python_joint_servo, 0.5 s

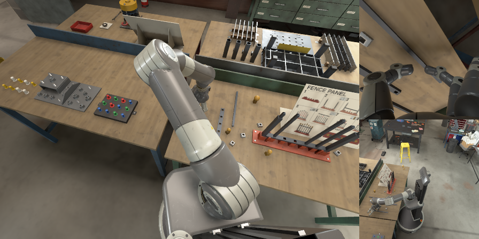R joints -29 61 -48 105 53 54 -91, 599 -76 54, 5 2 -100, 94 33 5, 24, tips 0 -25 157, 30 125 157, 0 23 160, -30 125 157. Torso joints 794. Base. Head -10 58. Camera 8 145 888, 52 -9 -85, -17 -98 0
arm.servo_j([-0.498, 1.059, -0.846, 1.829, 0.931, 0.937, -1.583])
arm.gripper.move(0.024)
arm.move_thumb(0.000, -0.025, 0.157)
arm.move_index(0.030, 0.125, 0.157)
arm.move_middle(0.000, 0.023, 0.160)
arm.move_ring(-0.030, 0.125, 0.157)
torso.move(0.794)
base.move(0.000, 0.000, 0.000)
head.move(-0.176, 1.014)

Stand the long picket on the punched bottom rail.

arm.servo_j([-0.544, 1.172, -0.972, 1.742, 0.962, 1.068, -1.062])
arm.move_index(0.030, 0.124, 0.157)
torso.move(0.793)
